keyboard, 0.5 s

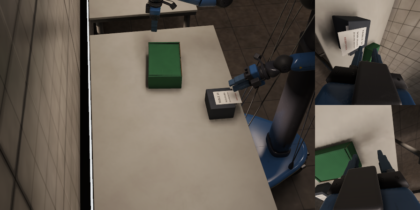R -19 1265 1636, -5 100 0, 5 0 100, 59. L 323 1257 1209, -84 55 -2, -55 -84 -2, 30. Base. Camera 2299, 0 75 66, 100 0 0

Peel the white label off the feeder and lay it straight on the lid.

R> d1 L> d1 B -70 -18 4.1
